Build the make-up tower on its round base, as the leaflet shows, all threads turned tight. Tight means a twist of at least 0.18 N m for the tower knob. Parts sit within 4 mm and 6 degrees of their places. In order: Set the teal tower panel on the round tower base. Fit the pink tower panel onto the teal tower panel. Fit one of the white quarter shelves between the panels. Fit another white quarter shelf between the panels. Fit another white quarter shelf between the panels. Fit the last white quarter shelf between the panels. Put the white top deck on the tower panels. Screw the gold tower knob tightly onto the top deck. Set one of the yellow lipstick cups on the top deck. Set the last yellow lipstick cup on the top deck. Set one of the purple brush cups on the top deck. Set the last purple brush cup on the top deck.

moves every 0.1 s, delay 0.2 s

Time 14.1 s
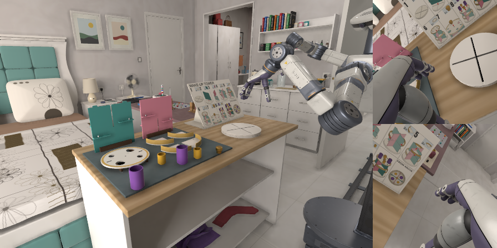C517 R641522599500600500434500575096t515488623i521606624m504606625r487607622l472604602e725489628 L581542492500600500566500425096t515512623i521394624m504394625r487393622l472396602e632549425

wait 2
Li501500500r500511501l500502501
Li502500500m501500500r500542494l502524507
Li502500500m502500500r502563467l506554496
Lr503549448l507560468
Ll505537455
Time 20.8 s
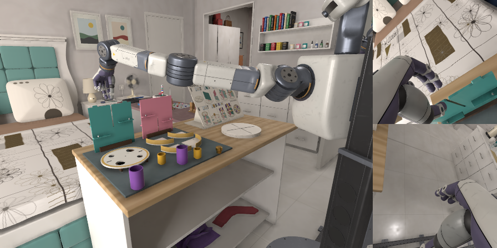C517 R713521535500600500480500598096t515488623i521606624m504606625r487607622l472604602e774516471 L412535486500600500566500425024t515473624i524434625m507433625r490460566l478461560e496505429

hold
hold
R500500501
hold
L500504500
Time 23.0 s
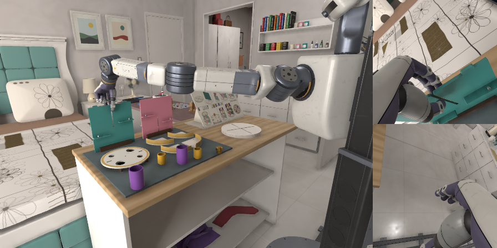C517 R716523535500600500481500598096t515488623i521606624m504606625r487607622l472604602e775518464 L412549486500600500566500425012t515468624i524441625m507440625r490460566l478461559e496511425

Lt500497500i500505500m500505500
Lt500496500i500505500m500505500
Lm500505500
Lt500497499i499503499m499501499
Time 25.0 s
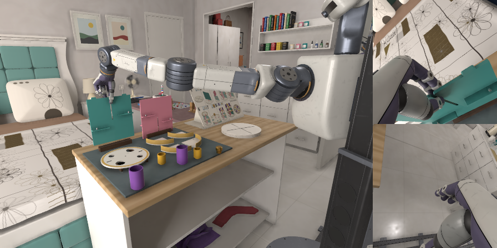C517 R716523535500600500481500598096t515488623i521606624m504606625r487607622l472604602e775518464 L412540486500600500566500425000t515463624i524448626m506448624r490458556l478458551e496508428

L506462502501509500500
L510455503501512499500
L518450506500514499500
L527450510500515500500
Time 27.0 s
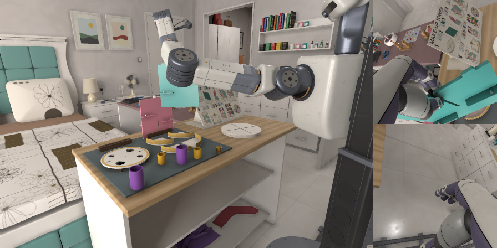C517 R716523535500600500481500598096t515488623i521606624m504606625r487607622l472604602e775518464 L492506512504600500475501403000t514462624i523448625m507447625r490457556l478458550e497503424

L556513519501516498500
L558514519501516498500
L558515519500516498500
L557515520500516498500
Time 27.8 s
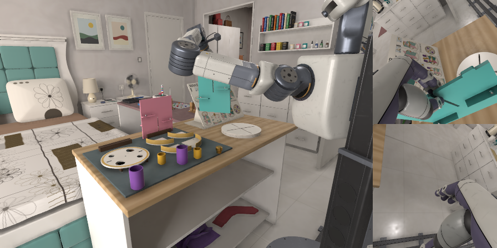C517 R716523535500600500481500598096t515488623i521606624m504606625r487607622l472604602e775518464 L537517527506600498435502424000t515462624i523448625m506447625r490457556l478458550e498496435

L555520519500516498500
L554522519500516498500
L551524518500515499500
L546527515500514499500
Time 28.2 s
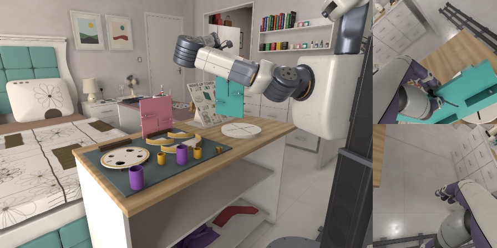C517 R716523535500600500481500598096t515488623i521606624m504606625r487607622l472604602e775518464 L559525534506600496419503441000t515463624i523448625m506448625r490457556l478458550e502490449

L535528511500512499500m500505498
L523526508500509499500
L511521504500506499500
L504516501500503499500
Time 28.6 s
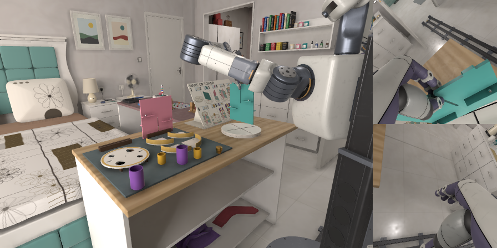C517 R717523535500600500481500598096t515488623i521606624m504606625r487607622l472604602e775518464 L576536540506600494410503457000t515462624i523448625m507447625r490457556l478458550e508488464

L501508500
hold
L500499500
hold
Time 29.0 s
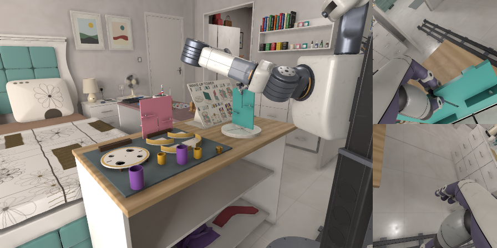C517 R716523535500600500481500598096t515488623i521606624m504606625r487607622l472604602e775518464 L578542540507600494408504461000t515462624i523448625m507447625r490457556l478458550e509491468

hold
L500502499500499500500t503485495m499506497
L501504498501498500500
L501505498
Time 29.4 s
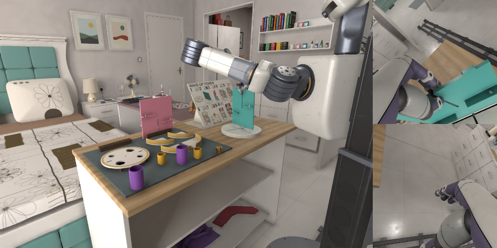C517 R716523535500600500481500598096t515488623i521606624m504606625r487607622l472604602e775518464 L578542540507600494408504461000t515462624i523448625m507447625r490457556l478458550e509491468

L500503499
L498502499
L497501499
L496500498
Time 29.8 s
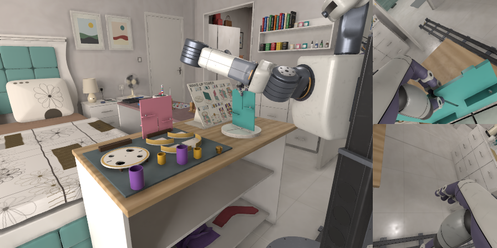C517 R716523535500600500481500598096t515488623i521606624m504606625r487607622l472604602e775518464 L578544540507600495409504459000t515462624i523448625m507447625r490457556l478458550e508491467

L495500498
L494500497e499496495
L495500498e500494496
L499500500e502493499
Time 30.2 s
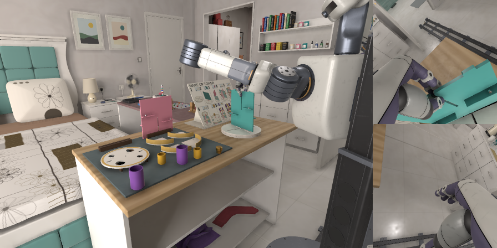C517 R716523535500600500481500598096t515488623i521606624m504606625r487607622l472604602e775518464 L576544539507600495409504459000t515462624i523448625m507447625r490457556l478458550e508492466

L502501502499500500500e504495504
L503500503e503496503
Le502498502
hold
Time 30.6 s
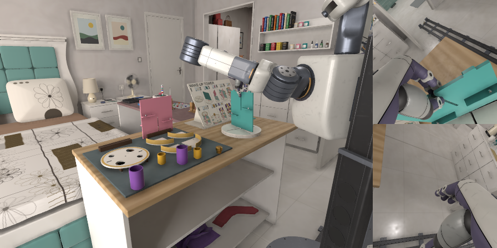C517 R716523535500600500481500598096t515488623i521606624m504606625r487607622l472604602e775518464 L576545539507600494409504459000t515462624i523448625m507447625r490457556l478458550e508489465

hold
hold
L500499502
L499499505499501501500
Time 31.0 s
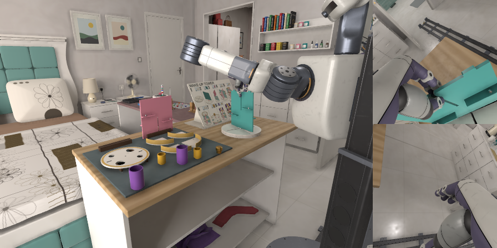C517 R716523535500600500481500598096t515488623i521606624m504606625r487607622l472604602e775518464 L576545540507600494409504459000t515462624i523448625m507447625r490457556l478458550e509489466

L499499506
L499499505500500501500
L500500501502500500500
L501501496503500501500
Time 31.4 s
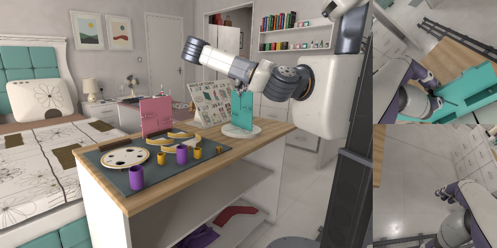C517 R716523535500600500481500598096t515488623i521606624m504606625r487607622l472604602e775518464 L576545542506600493408503460000t515462624i523448625m507447625r490457556l478458550e510489467

L502502493503500501500
L503502493503500501500
L503503492503500501500
L503503492503500501500
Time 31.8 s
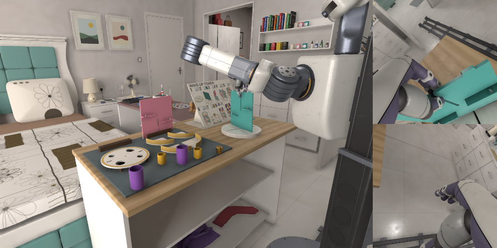C517 R716523535500600500481500598096t515488623i521606624m504606625r487607622l472604602e775518464 L576546540505600497408503460000t515462624i523448625m507447625r490457556l478458550e509489466

L502503494
L501503497
L500503499
L500502500
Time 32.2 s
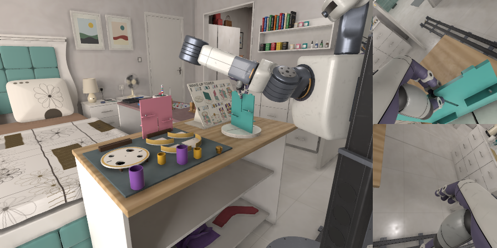C517 R716523535500600500481500598096t515488623i521606624m504606625r487607622l472604602e775518464 L577547538504600500408504460000t515462624i523448625m507447625r490457556l478458550e508489464

L500501500
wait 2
L500500500t501492497i499504498m499503498
Lt499500500i500501500m500501500
Lt500502500i500498500m500498500
Lt500504500i500496500m500496500
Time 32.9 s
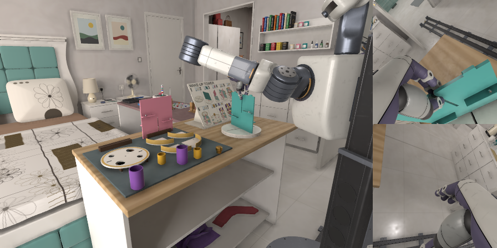C517 R716523535500600500481500598096t515488623i521606624m504606625r487607622l472604602e775518464 L577548538504600500408504460001t515463624i523448625m506447625r490457556l478458550e508489464

Lt500509500i500488500m500488500r500501502l500501501
Li500489500m500490500r501504504l501502505
Lt500503500r500501505l500501504
Lr500501503l501502504
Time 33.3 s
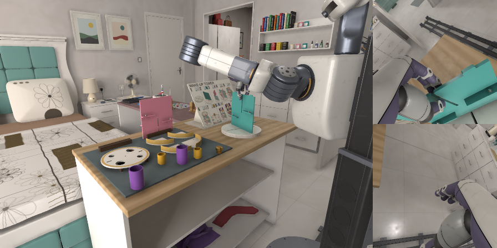C517 R716523535500600500481500598096t515488623i521606624m504606625r487607622l472604602e775518464 L577548538504600500408504460015t515470624i524440626m507439625r490458557l478459551e508489464

L500497500r500499504l501501504
L500491500l501501504
L500484500r500499503
L500479500r500500502
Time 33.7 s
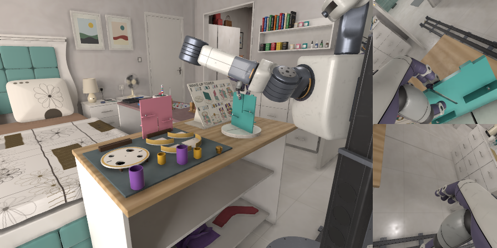C517 R716523535500600500481500598096t515488623i521606624m504606625r487607622l472604602e775518464 L577548538504600500408504460021t515471624i524435626m507435625r490459562l479461557e508489464

L500478500l500500501
L499478500500500501500r500501501
L499484500r500501501
hold
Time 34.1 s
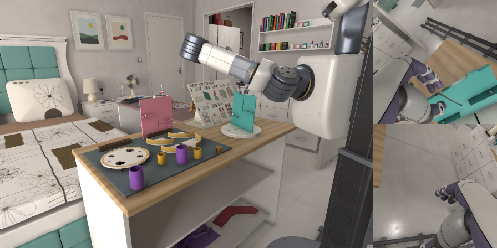C517 R716523535500600500481500598096t515488623i521606624m504606625r487607622l472604602e775518464 L577540538504600500408504460021t515471624i524435626m507435625r490459565l479461559e508487463

hold
hold
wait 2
R500498500 L501498500
R500492500e500494501 L501491500e500491500
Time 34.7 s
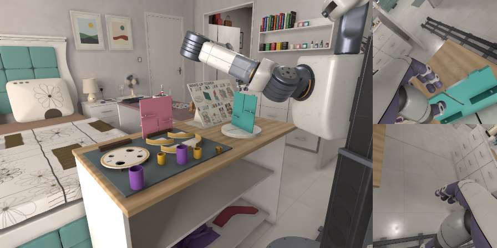C517 R716523535500600500481500598096t515488623i521606624m504606625r487607622l472604602e775518464 L577537538503600500408503460021t515471624i524435626m507435625r490460566l479461560e509485462

R500483500e500485501 L500482500e500482500
R500475500e500477501 L500475500e500476499
R500473499e500476503 L500474500e500476499
R500474499e500477503 L500474500e500476499
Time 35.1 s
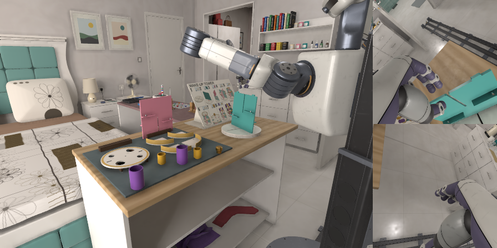C517 R717519535500600500481500598096t515488623i521606624m504606625r487607622l472604602e775516465 L577532538503600500408503460021t515471624i524435626m507435625r490460566l479461560e509482462

R500476500e500477501 L500476500e500477499
R500479500e500478500 L500478500e500478500
R500482500e500479498 L500482500e499480500
R500488500e501483496 L500489500e499484501
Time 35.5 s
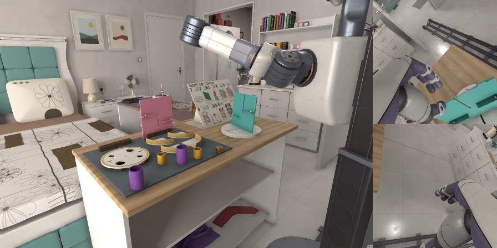C517 R717508535500600500481500598096t515488623i521606624m504606625r487607622l472604602e775506466 L577521538503600500408503460021t515471624i524435626m507435625r490460566l479461560e509472462

hold
hold
hold
hold
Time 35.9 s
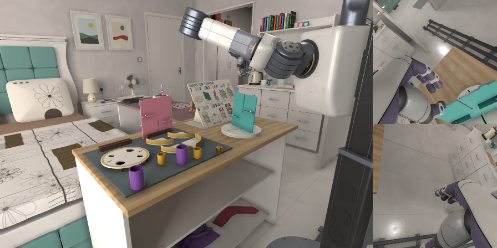C517 R717504534500600500481500598096t515488623i521606624m504606625r487607622l472604602e775499465 L577518538503600500408503460021t515471624i524435626m507435625r490460566l479461560e509466462

hold
R500500500 L492495499500496500500t500501500i500499500m500499500
L483491498500491500500
L469490496500486500500
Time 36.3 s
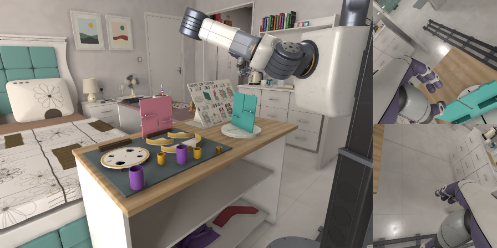C517 R717504535500600500481500598096t515488623i521606624m504606625r487607622l472604602e775500465 L577517538503600500409503460021t515471624i524435626m507435625r490460566l479461560e509466462

L458493495500482500500
L447497494500478500500
L441500493500475501500
L439501492500474501500
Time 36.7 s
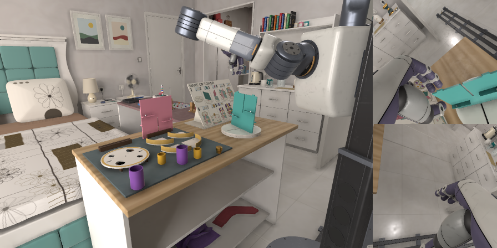C517 R717505535500600500481500598096t515488623i521606624m504606625r487607622l472604602e775500465 L563514536503600501419503441023t515472624i524434626m507434625r490460566l479461560e505467453

L438502492500474501500
L437503493499474501500
L437504493499473501500
L437504493499473501500
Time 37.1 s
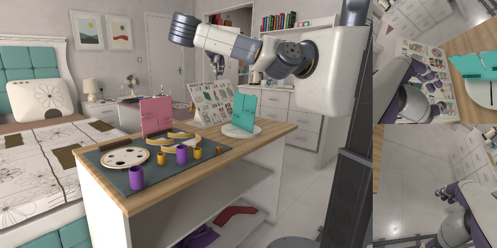C517 R717504535500600500481500598096t515488623i521606624m504606625r487607622l472604602e775500465 L539515533502600502445503417023t515472624i524434626m507434625r490460566l479461560e500474438

L437505493500473501500
L436506493499473501500
L436507493499473501500e497521488
L437507493499474501500
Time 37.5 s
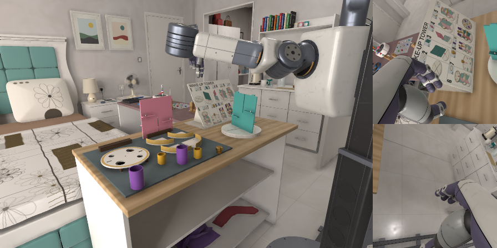C517 R717504535500600500481500598096t515488623i521606624m504606625r487607622l472604602e775500465 L514517531502600502479502402023t515472624i524434626m507434625r490460566l479461560e497483427

L437508493499473501500
L437509493499473501500
L438510493499474501500
L439513493499474501500
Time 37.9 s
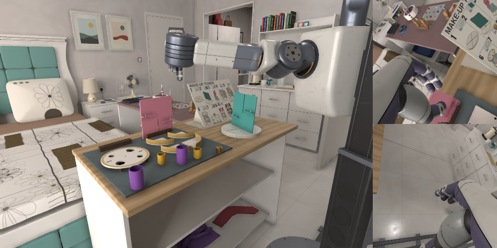C517 R716504535500600500481500598096t515488623i521606624m504606625r487607622l472604602e775500465 L488520528501600501516501401023t515472624i524434626m507434625r490460566l479461560e496490423

L443515494500475502500
L450518495500477502500
L460519496499481501500
L472519498499485501500
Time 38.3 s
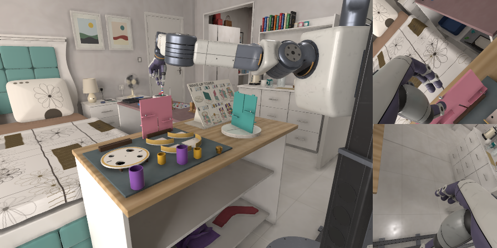C517 R717504535500600500481500598096t515488623i521606624m504606625r487607622l472604602e775500465 L465526525501600501549500413023t515472624i524434626m507434625r490460566l479461560e496490424

R500500500 L484518499500489501500
L493512499500494501500
hold
L500501500
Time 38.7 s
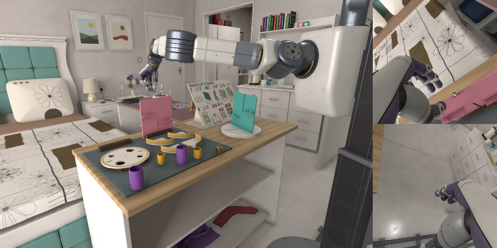C517 R717505535500600500481500598096t515488623i521606624m504606625r487607622l472604602e775500465 L455533524500600500565500424023t515472624i524434626m507434625r490460566l479461560e496488426

L501500500500500500500
hold
L500505500
L500514501
L500524500
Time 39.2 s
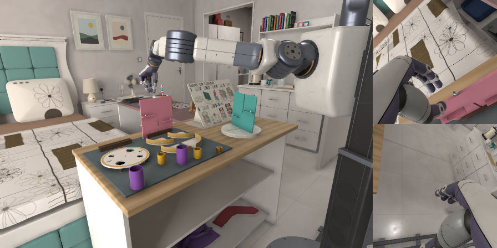C517 R716504535500600500481500598096t515488623i521606624m504606625r487607622l472604602e775500465 L454534524500600500566500425023t515472624i524434626m507434625r490460566l479461560e496488426

L500532500e499508500
L500533500e499508501
L500529500e499506502
L500520501
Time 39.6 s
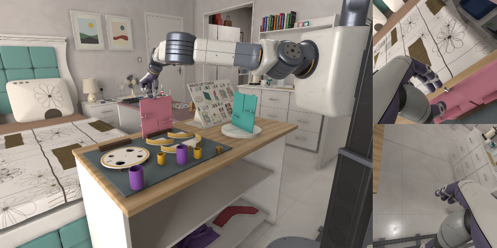C517 R717505535500600500481500598096t515488623i521606624m504606625r487607622l472604602e775500465 L454544524500600500566500425023t515472624i524434626m507434625r490460566l479461560e496490427

L500513500
L500505500
L500502500
hold
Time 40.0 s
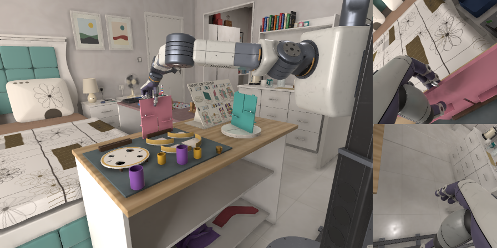C517 R716504535500600500481500598096t515488623i521606624m504606625r487607622l472604602e775500465 L454551524500600500566500425023t515472624i524434626m507434625r490460565l479461560e496491427

Lt500496500i500505500m500504500
hold
Lt500496500i500506500m500504500
Lt500497500i500506499m500505500
Lt500497500i500506499
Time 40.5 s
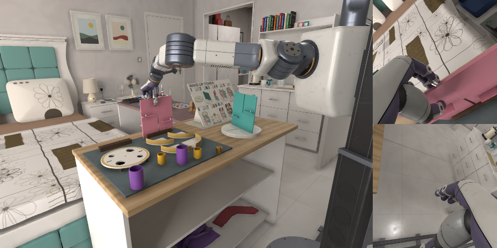C517 R717504535500600500481500598096t515488623i521606624m504606625r487607622l472604602e775500465 L455552524500600500566500425017t515469624i524438626m507437625r490460565l479461560e496491427

Lt500497500i500505500m500505500
Lt500497500i500504500m500505500
Lt500496500i500504500m500505500
Lt500498500i500504500m500505500
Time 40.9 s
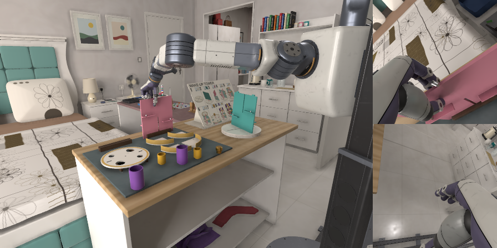C517 R717504535500600500481500598096t515488623i521606624m504606625r487607622l472604602e775500465 L455552524500600500566500425007t515465624i524445625m507442625r490460565l479461560e496491427

Lt500498499i500501499m500501499
Lt501492497i499503498m499502498r500500499l500500498
Lt501486495i498505497m499504497r500500497l501500497
L500498500
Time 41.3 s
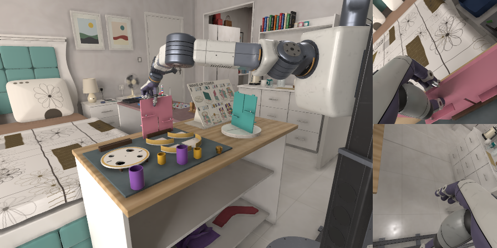C517 R717504535500600500481500598096t515488623i521606624m504606625r487607622l472604602e775500465 L454552524500600500566500425002t515465625i524447626m507447625r490460565l479461560e496491427

L500494500i498506498m500505498r500500497l501499497
L500487500r500500497
L500480500l500500498
L501474500i499507498r500500497l500500498
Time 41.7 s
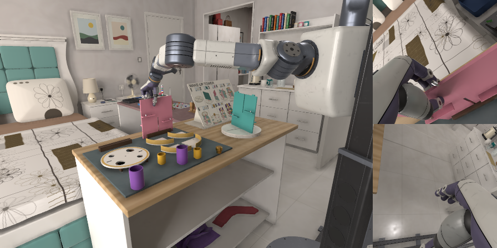C517 R716504535500600500481500598096t515488623i521606624m504606625r487607622l472604602e775500465 L454551524500600500566500425001t515463624i523447625m506447625r490460562l479461556e496491427

L501471501
L500476501t501487496i499507497r500499497l500499498
L500486500
hold
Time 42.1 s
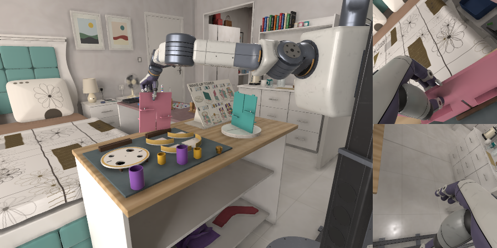C517 R716504535500600500481500598096t515488623i521606624m504606625r487607622l472604602e775500465 L454542524500600500566500425001t515463624i523447625m506447625r491460559l479460553e496490426

Lr499499499l500499499
hold
L501498500
L501491500r500498499
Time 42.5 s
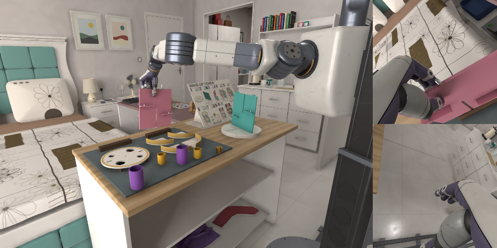C517 R716504535500600500481500598096t515488623i521606624m504606625r487607622l472604602e775500465 L454539524500600500566500425000t515463624i524447625m506447625r490459557l479459552e496490426

L503481501501501499500
L510469502501502499500
L519461502501503500500
L530458503500503500500
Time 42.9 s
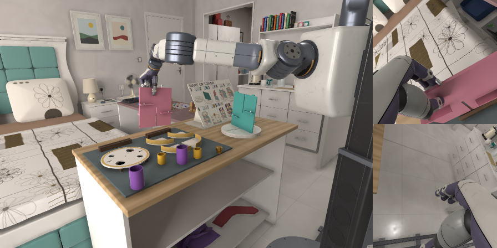C517 R716504535500600500481500598096t515488623i521606624m504606625r487607622l472604602e775500465 L455536524500600500566500424000t515463624i524447625m506447625r490457556l478459551e496489426

L540458504501504499500
L548461505501504499500
L551466506501504499500
L553470506500504499500e502488504
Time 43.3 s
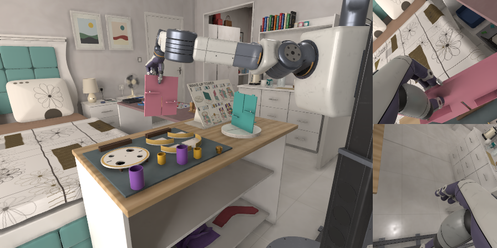C517 R716504535500600500481500598096t515488623i521606624m504606625r487607622l472604602e775500465 L466520525501600501562501422000t515463624i524447625m506447625r490457556l478459551e496486425

L555473507500505499500
L557476507500505499500
L558477507501504499500
L558479506501504499500
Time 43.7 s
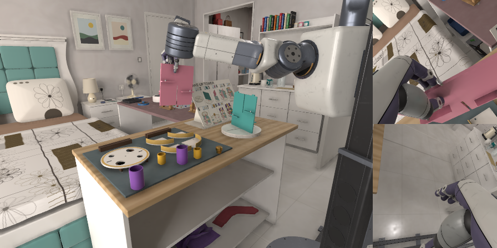C517 R716504535500600500481500598096t515488623i521606624m504606625r487607622l472604602e775500465 L487508528501600502558501418000t515463624i524447625m506447625r490457556l478459551e497482426

L558481506501504499500
L558482507501504499500
L558483507501504499500
L559483507501505498500e513472517
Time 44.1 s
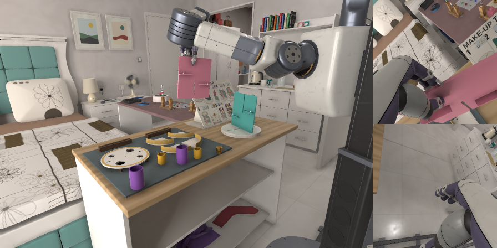C517 R716504535500600500481500598096t515488623i521606624m504606625r487607622l472604602e775500465 L510500530502600503553502415000t515463624i524447625m506447625r490457556l478459551e500472430

L559484507501505498500e515472519
L559486507500505499500e518470520
L559487507501504499500e521470521
L560488507501504499500
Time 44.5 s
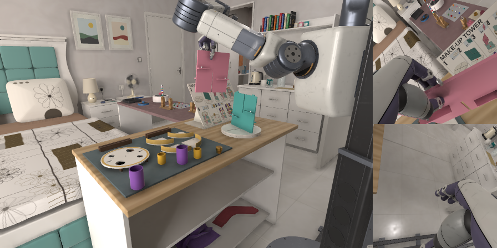C517 R716504535500600500481500598096t515488623i521606624m504606625r487607622l472604602e775500465 L534494533503600504547502412000t515463624i524447625m506447625r490457556l478459551e505460436

L560490507501504499500
L558494507501504499500
L556499506501504498500
L545506505500504498500
